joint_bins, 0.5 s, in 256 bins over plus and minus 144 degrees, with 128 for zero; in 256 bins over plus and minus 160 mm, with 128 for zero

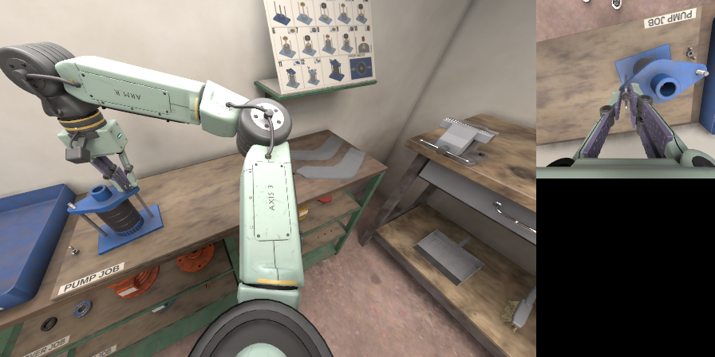R joints 10 114 -74 91 -66 104 -103, 602 320 177, 0 0 -100, -17 98 0, 13. Torso joints 570. Base. Camera 239 -8 486, 74 -7 -67, -9 -100 0

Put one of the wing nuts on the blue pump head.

129 130 126 128 130 126 184 0 128 128 128 128
